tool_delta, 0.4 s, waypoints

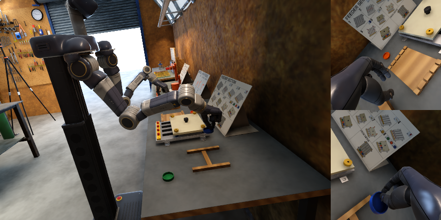R 166 390 800, 11 99 6, 84 -12 52, 0, tips 15 41 124, 17 54 125, 6 45 63, -10 43 56, -22 42 51. L -67 376 1392, 0 100 0, -96 0 30, 27, tips 15 -26 124, 24 -68 126, 6 -68 125, -10 -41 66, -21 -39 59. Base. Camera 519, -5 33 94, 99 14 0

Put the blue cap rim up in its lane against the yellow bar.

R641461495499500503500t501506498i501494498m500500500r500500500l500500500 L500500500500500500499t500500500i500500500m500500500r500500499l500500500 B500500500
